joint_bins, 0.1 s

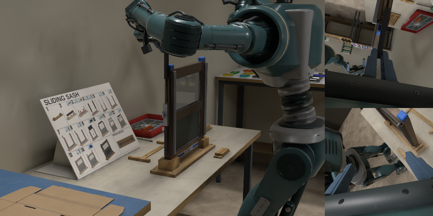R joints 112 95 -81 126 143 -88 -14, 267 -258 469, -2 70 -72, 83 -39 -40, 102. L joints 100 76 -86 119 140 -63 127, 366 167 438, 0 -82 -58, 100 0 0, 9. Torso joints 429. Base. Camera -308 1478 558, 45 -87 -21, -89 -46 0

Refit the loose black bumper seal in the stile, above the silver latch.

128 128 128 128 128 128 128 237 122 129 125 130 125 133 122 17 128 128 128 128
